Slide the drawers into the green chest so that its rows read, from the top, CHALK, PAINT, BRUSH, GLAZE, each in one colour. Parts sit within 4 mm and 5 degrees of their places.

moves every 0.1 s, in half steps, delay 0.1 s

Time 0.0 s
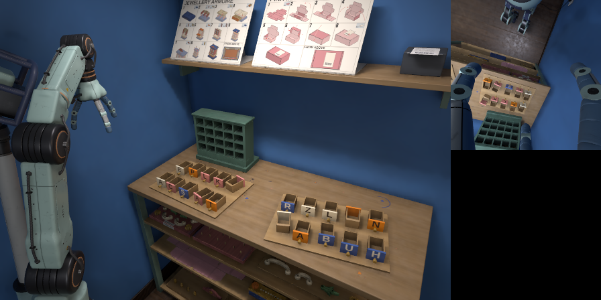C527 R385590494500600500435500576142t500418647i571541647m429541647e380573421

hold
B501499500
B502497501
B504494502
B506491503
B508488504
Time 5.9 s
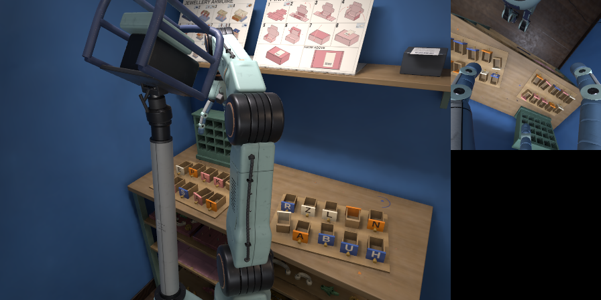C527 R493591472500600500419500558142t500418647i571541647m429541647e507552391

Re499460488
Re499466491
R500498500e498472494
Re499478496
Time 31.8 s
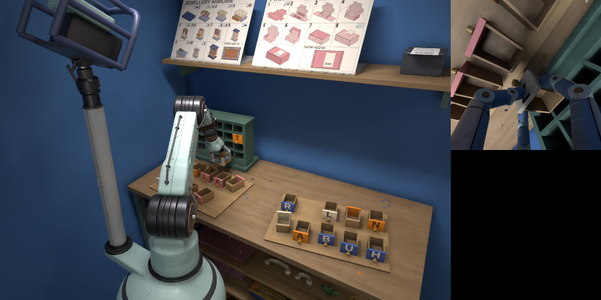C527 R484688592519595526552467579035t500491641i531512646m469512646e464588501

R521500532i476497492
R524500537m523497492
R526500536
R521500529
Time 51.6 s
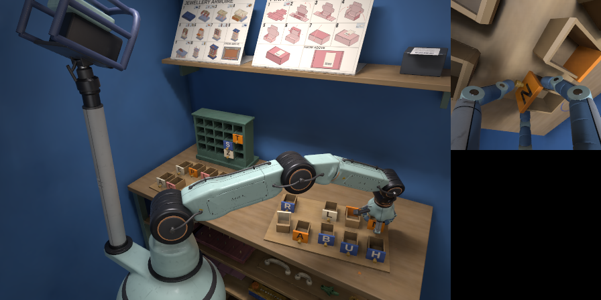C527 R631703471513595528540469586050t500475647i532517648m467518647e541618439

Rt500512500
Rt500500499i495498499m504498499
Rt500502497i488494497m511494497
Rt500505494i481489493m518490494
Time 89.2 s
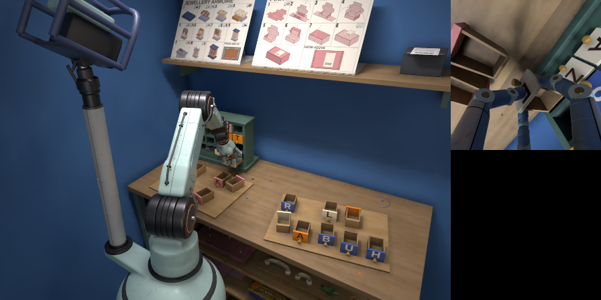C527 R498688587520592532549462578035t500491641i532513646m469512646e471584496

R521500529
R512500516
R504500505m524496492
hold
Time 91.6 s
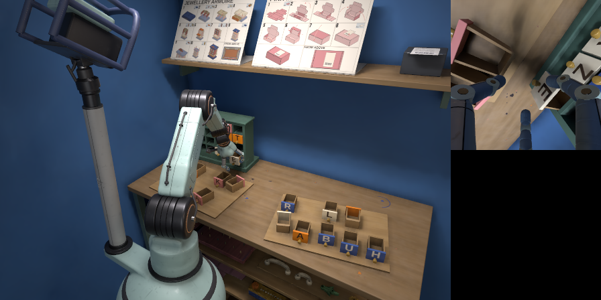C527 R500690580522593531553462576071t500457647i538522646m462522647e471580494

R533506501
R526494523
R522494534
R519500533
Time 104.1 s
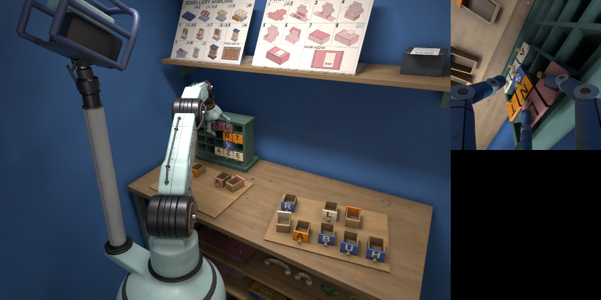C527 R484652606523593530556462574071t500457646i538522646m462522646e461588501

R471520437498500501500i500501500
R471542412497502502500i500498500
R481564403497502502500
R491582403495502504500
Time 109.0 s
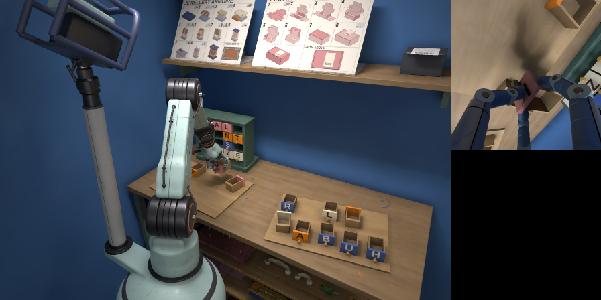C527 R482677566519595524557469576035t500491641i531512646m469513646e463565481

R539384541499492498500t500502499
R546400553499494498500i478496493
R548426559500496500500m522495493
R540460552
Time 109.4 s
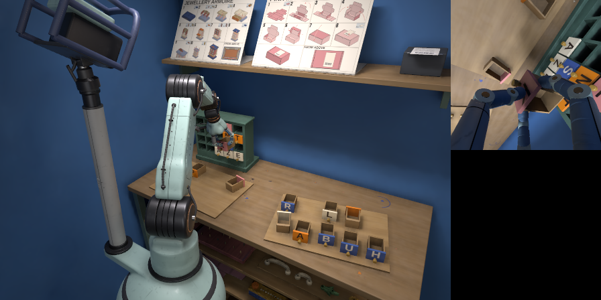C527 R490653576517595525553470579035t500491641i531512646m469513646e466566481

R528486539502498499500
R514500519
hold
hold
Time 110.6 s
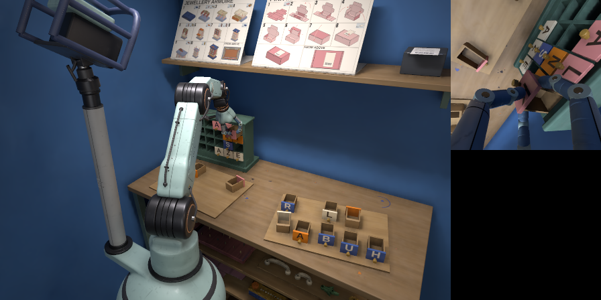C527 R500650590519594528552466578035t500491641i531512646m469513646e470575490

R514500519
R508500511i478497492
Rm522496492
hold
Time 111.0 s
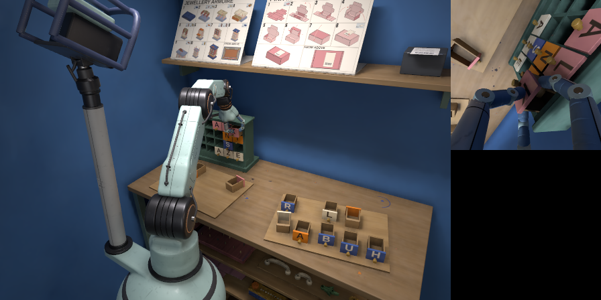C527 R503650593519594529552465578035t500491641i531512646m469513646e471578492

hold
Rt500501500i489497497m511497497
Rt500499500i500500501m500500501
Rt500498500i502501500m498501500
Rt500496500i503502500m497502500
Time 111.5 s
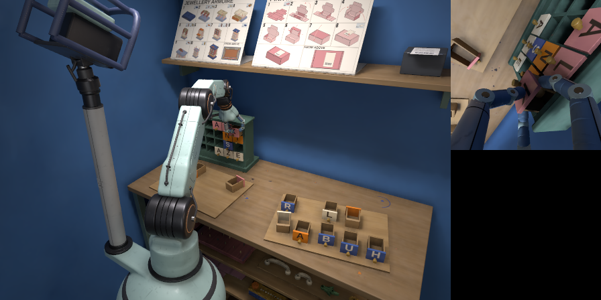C527 R503650593520594529552465578037t500490642i532512646m467513646e471578492

Rt500481503i508507500m492507500
Rt500472504i513512500m487512500
Rt500474504i508510500m492509500
Rt500484502i501504500m499504500
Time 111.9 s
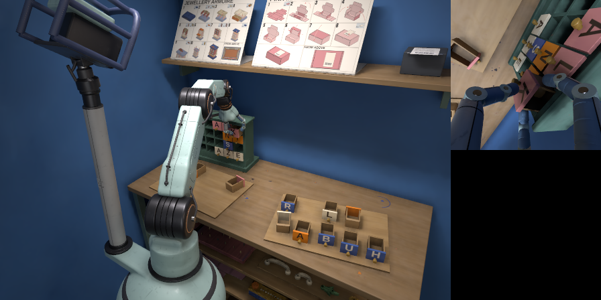C527 R503650593520594529552465578066t500469645i541520646m458521647e471578492

Rt500493501i495500500m505499500
Rt500497500
R496500495t500498500
R491500484
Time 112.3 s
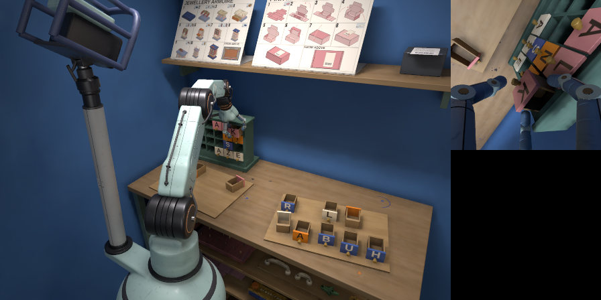C527 R503650593520594529552465578072t500458646i538522646m461522646e470578492

R484500475
R479498468m501500500
R484502465500502500500
R497506462502504499500
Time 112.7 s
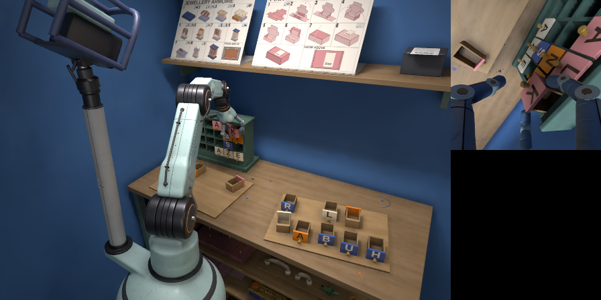C527 R499650588520594529552465578071t500457646i538522646m462522646e468571486

R515512467502508499500
R532514472502510499500
R536512489502508499500
R529502513
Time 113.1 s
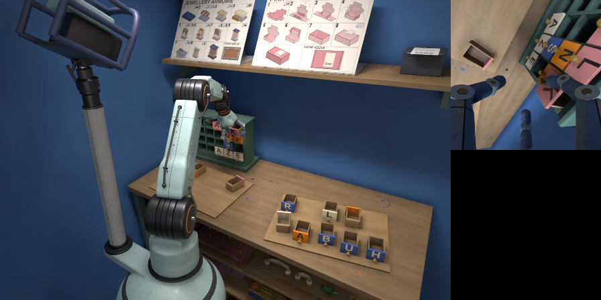C527 R504652581522593529556463574071t500457646i538522646m462522646e470568483

R524496532
R523500538
R519502533
R512502521
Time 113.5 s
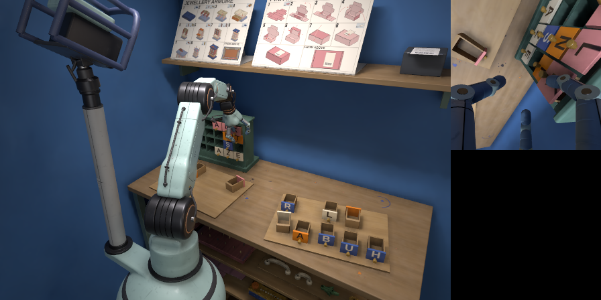C527 R509652587523593529556463574071t500457646i538522646m462522646e472575489

R505500511
hold
Ri501503501
hold
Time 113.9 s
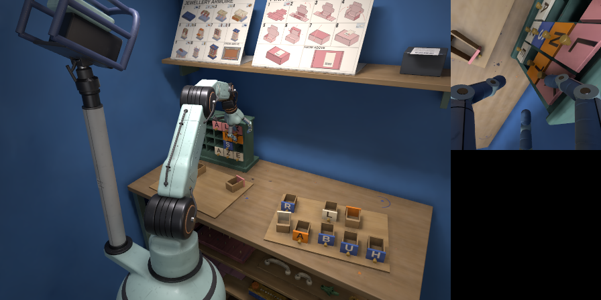C527 R510652589523593529556463574070t500457646i537519646m462522646e473576490

Ri501504501
R495502494i501505500
R484502477
R476506460498488501500
R476516450498468501500i500499500
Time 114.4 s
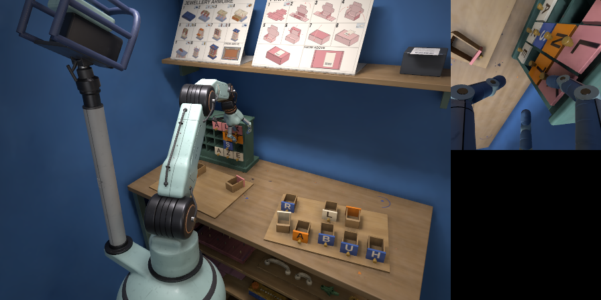C527 R508653586522593530555463575071t500457646i538523647m462522646e471571486

R486528451497444502500
R497534462494420502500
R506536474491406501500
R508540480490400500500
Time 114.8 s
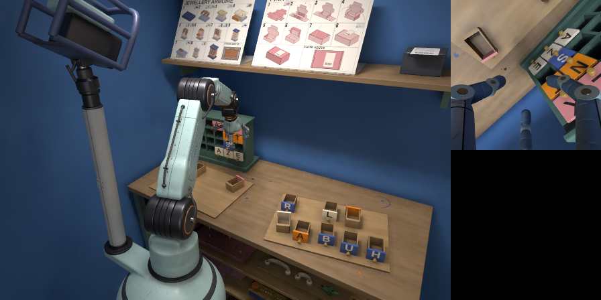C527 R505659577506594534515466593071t500457646i538522647m462522646e475568481

R509540481492400499500
R509542481493400497500
R508540484495402496500
R509540486495400496500
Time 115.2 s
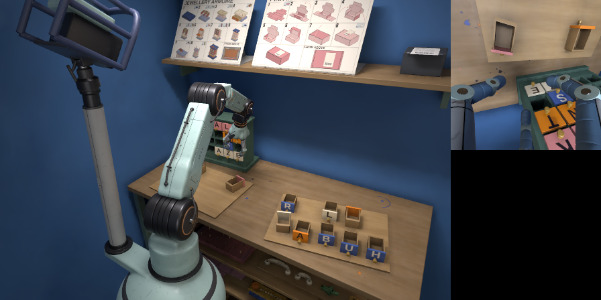C527 R506668573485596524447472580071t500457646i538522647m462522647e483576486

R508542487495400494500
R508542487497402492500
R505542486497400492500
R505542486500400493500
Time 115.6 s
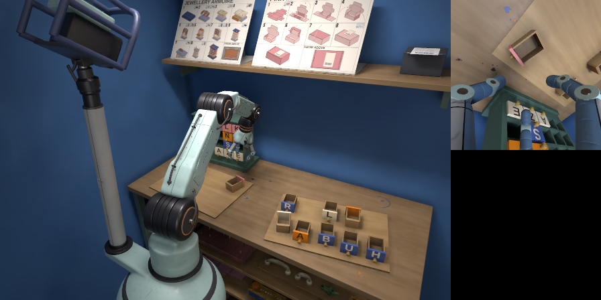C527 R507676569477597506406476524071t500457646i538522647m462522647e487588493

R505544486501400492500
R503542488501400492500
R501540492501416494500
R501538494502446496500
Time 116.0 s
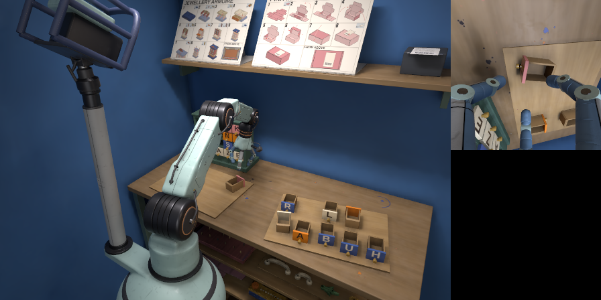C527 R508685566483598491413481454071t500457646i538522647m462522646e486595498

R502528496502472499500
R502514499
hold
hold
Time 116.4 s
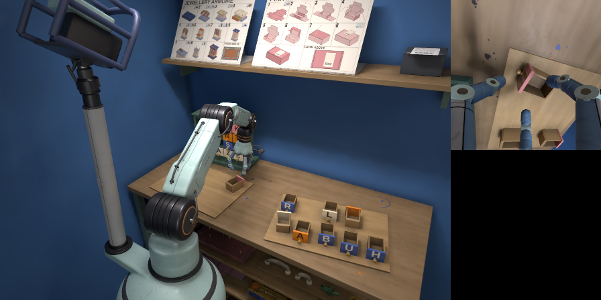C527 R509691565486598489423482438071t500457646i538522647m462522647e486597499

hold
R499516498500500497500
R499534498500498497500
R497544500
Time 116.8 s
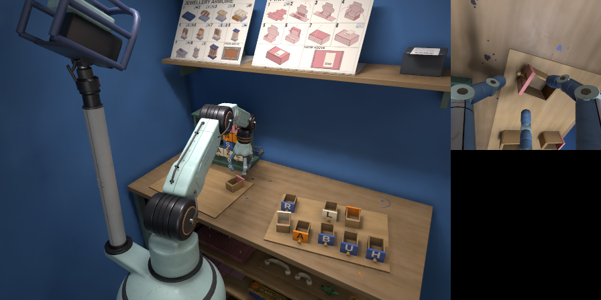C527 R509694565487599489423483438071t500457646i538522647m462522647e486598499

R500546500
R500538500
R500524500
R500512500
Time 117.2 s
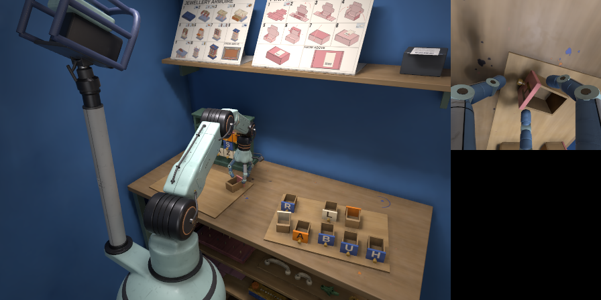C527 R509702565487599489424483438071t500457646i538522647m462522647e486602501

R500504500
hold
Rt500505500i495497500m505497500
Rt500511500i490494500m510494500
Rt500511500i490494500m510494500
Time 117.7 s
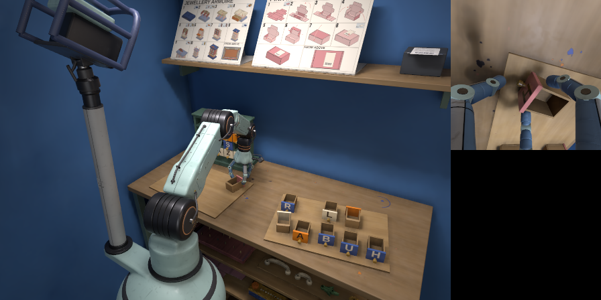C527 R509702565487599489424483438067t500459646i536521647m464521647e486602501

Rt500511500i489494500m510494500
Rt500511501i501501500m499501500
Rt500511500i501502499
Rt500512500
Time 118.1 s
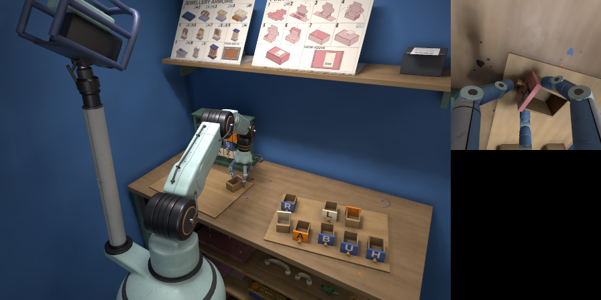C527 R509702565487599489424483438051t500474647i533518648m467517647e486602501

Rt500513500
Rt500507500i498499499m502500499
Rt500500498i492496498m508496498
Rt500503496i485492496m515492496
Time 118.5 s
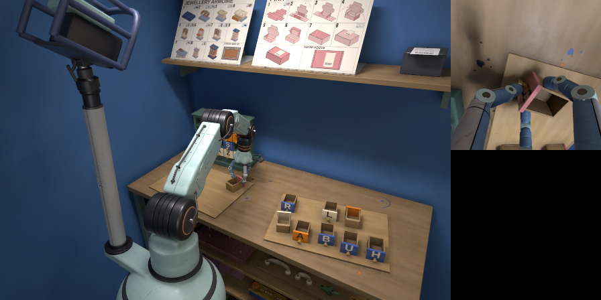C527 R509702565487599489424483438044t500486647i533519646m467519647e486602501

Rt500508493i479488492m522488492
Rt500510494i479490492m522489492
Rt500506497
Rt500504498i479494493m521494493
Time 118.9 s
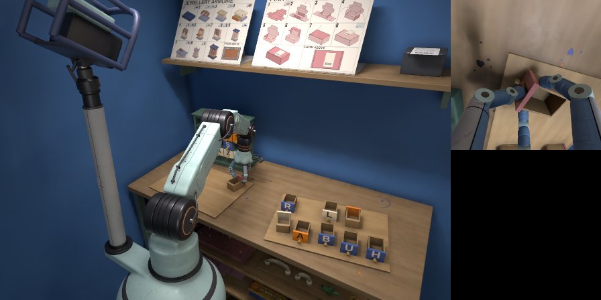C527 R509702565487599489424483438036t500490642i531512645m469512646e486602501

hold
hold
R500486500
R500468500
R493440500
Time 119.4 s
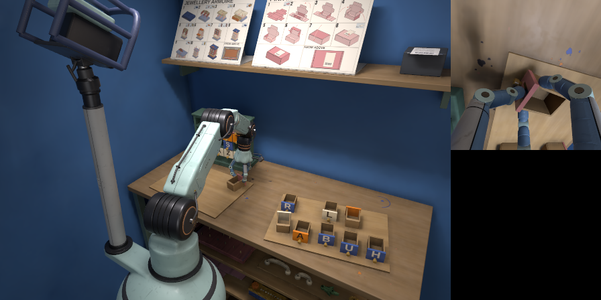C527 R509699565487599489424483438036t500490642i531512645m469513646e486600500

R484418499
R469418498m522494493
R458434496
R463458497
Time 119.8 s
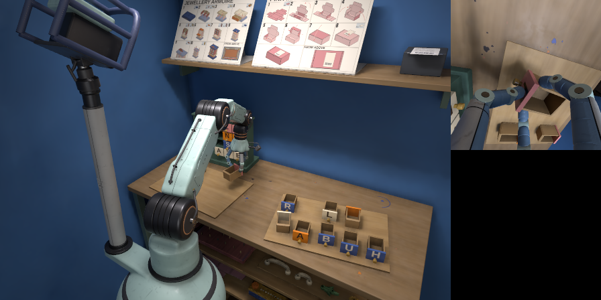C527 R503683565488599490424484438036t500490642i531512645m469513646e482589496

R473476497i478495493
R488490497
hold
hold
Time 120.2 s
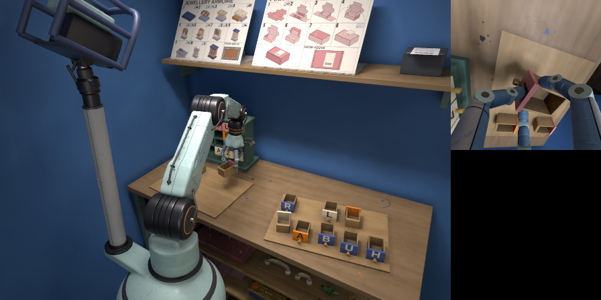C527 R499680564487599489424483438036t500490642i531513645m469513646e480586495

Rm522495492
hold
B500503500
B500508500
B500515500
B499521500
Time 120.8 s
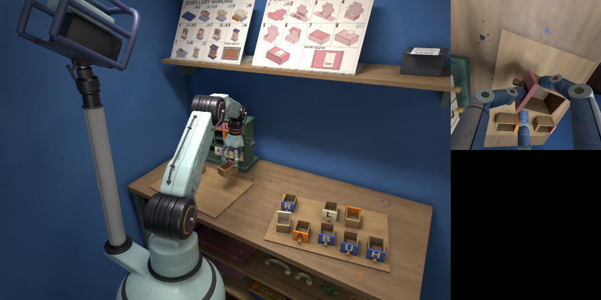C527 R498680565487599489424483438035t500490642i531513645m469513646e477587497

R497500502t500503498 B499526501
B499529501
B499532501
B499534500
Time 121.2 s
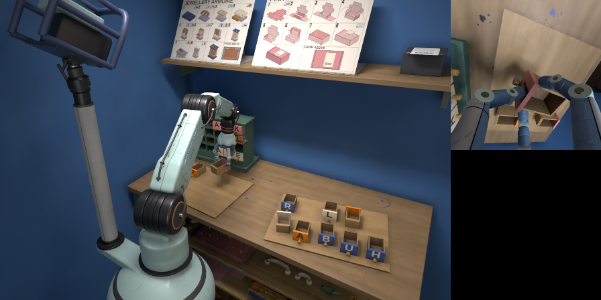C527 R488680572487599489424483438036t500490642i531512645m469513646e467587504

B499535500
Rt500503499 B499535501
B499534501
Ri478496493 B499532500
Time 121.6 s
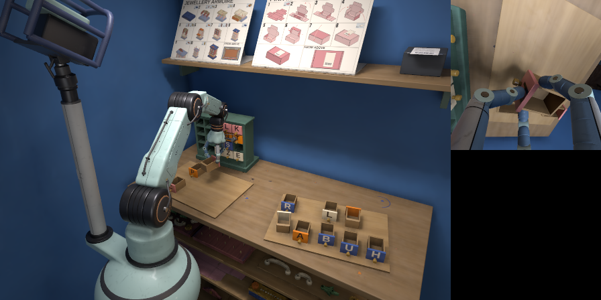C527 R474680581487599489424483437036t500490642i531512645m469513646e454587513

Rm523496493 B499528500
B499524501
B499519501
Rm523495492 B500514500
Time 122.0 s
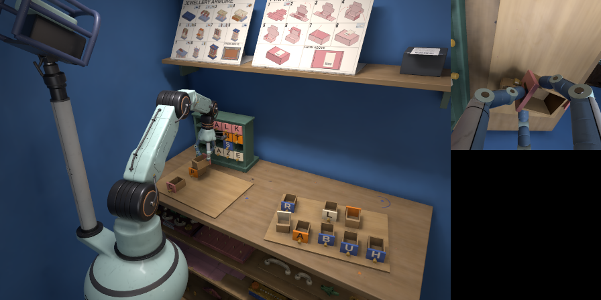C527 R464680588487599489424483437036t500490642i531513645m469513646e445587519

B500507500
hold
hold
R496486501500532500500i477496493
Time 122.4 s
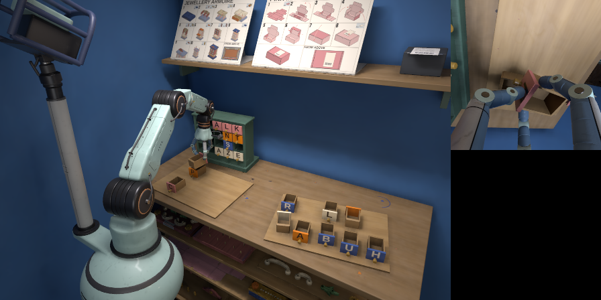C527 R462680589487599489424483437036t500490642i531513645m469513646e444587520

R489474505500564500500
R486466508501584502500
R486466508501594502500
R487462509501598502500
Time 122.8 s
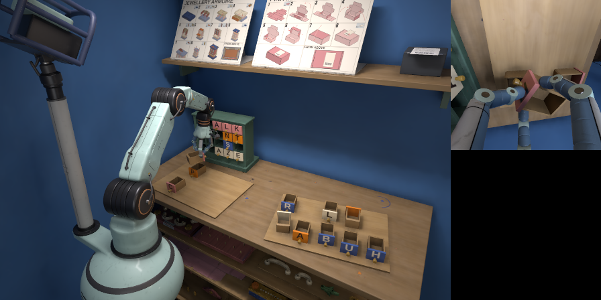C527 R460674590484599497403483480036t500490642i531513645m469513646e443581516

R485462511500598503500
R485462511500598503500m523496492
R485462511500600500500
R484462512500600500500
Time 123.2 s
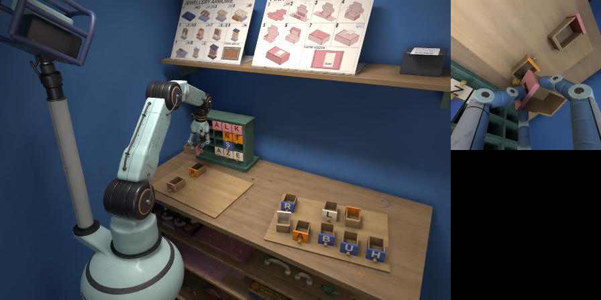C527 R457666593485598509415483551036t500490642i531513646m469513646e439573510

R485462513501600502500
R486464515501598502500
R486462515500600500500t500502499
R489464518498600501500
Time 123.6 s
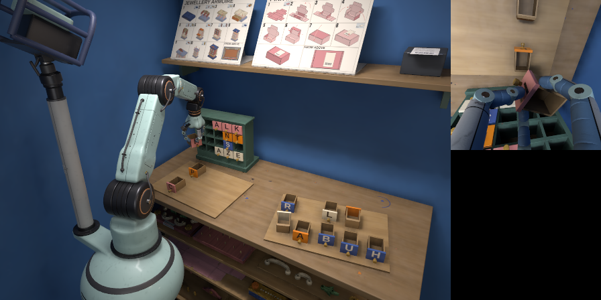C527 R454658596495598517472482594036t500490642i531513646m469513646e434568507

R491464521501598502500i477496492
R496468528500596500500
R502470533500586500500
R510482535500554500500
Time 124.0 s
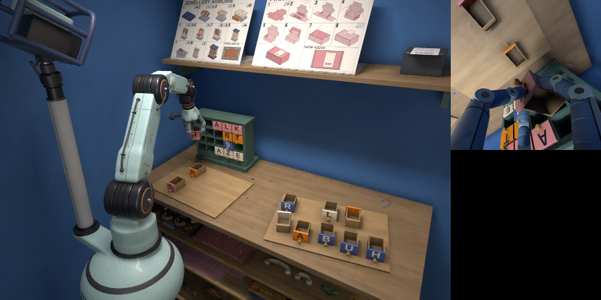C527 R453651601508599515541483589036t500490642i531513645m469513646e431570510

R515494531500520500500
R513500518
hold
R500498500502500499500
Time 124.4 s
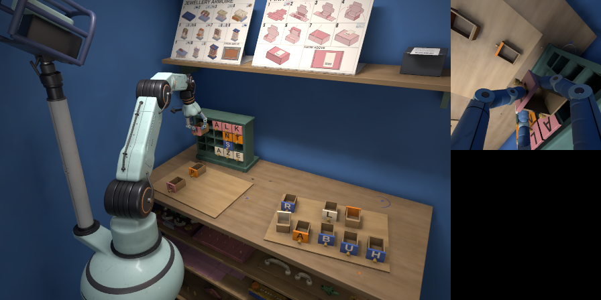C527 R456649606510599514555483582036t500490642i531513645m469513646e432574514

Rm524496492
hold
hold
Ri476496492
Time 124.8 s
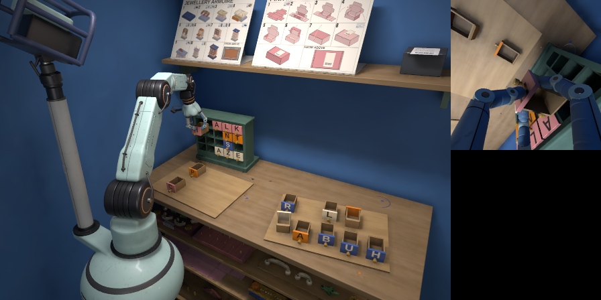C527 R456649606511598514555482582036t500490642i531513645m469513646e432574514

R501500502503502500500
R502500503504504499500
R510500510
R518500524
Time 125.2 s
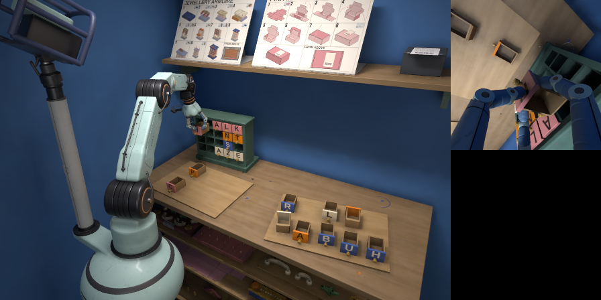C527 R457649607511598516557481580036t500490642i531513645m469513646e432574514

R522502534
R522502534t500501500
R520502530502500499500
R521500529
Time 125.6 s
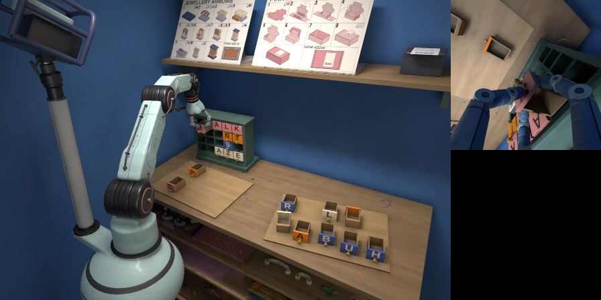C527 R461649614511598516557481580036t500490642i531513645m469513646e435583520

R520500528t500502499
R516500523
R511502515
hold
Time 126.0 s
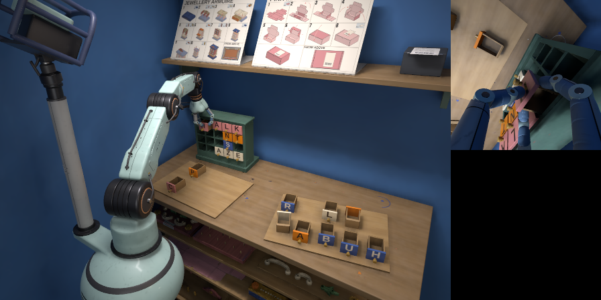C527 R465649619511598516556480580036t500490642i531513645m469513646e436591525

hold
hold
hold
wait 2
R498498501
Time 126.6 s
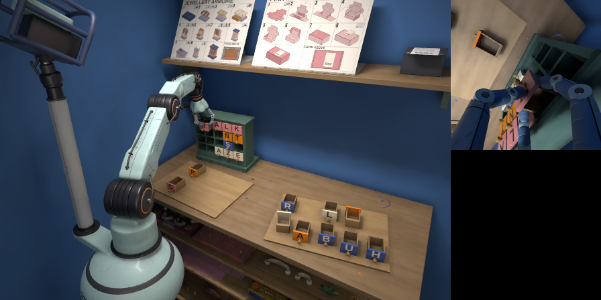C527 R465649619512598516556480580036t500490642i531513645m469513646e436591525

hold
hold
Rt500501500
hold
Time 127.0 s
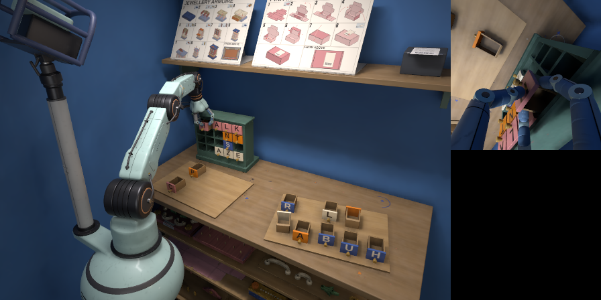C527 R464649619512598516556480580036t500490642i531513645m469513646e436591525

Ri483494494m518496494
Ri493499499m506499499
Rt500499500i501501500m499501500
Rt500497500i502502500m497502500
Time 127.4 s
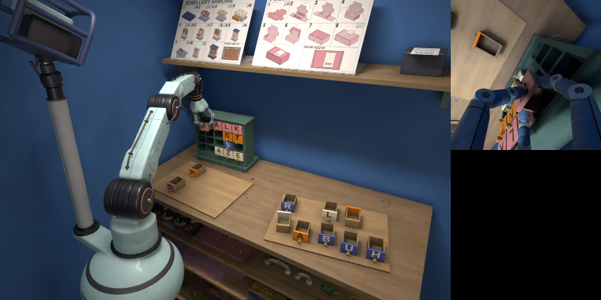C527 R464649619512598516556480580038t500489643i532513646m468514646e436591525

Rt500495500i504503500m496502500
Rt500473503i513511500m487510500
Rt500472503i512511500m489510500
Rt500477502i506507500m495507500
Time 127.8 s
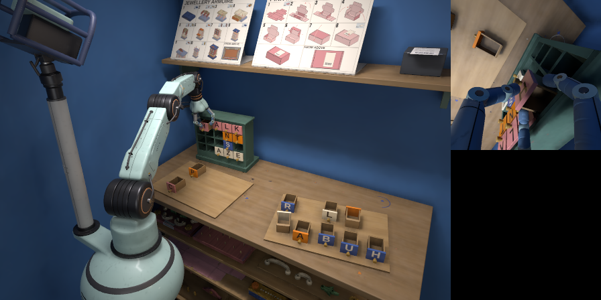C527 R464649619512598516556480580068t500468645i542521646m458521646e436591525

Rt500489501i498501500m503501500
Ri494498501m505498501
hold
R493500490m503499500
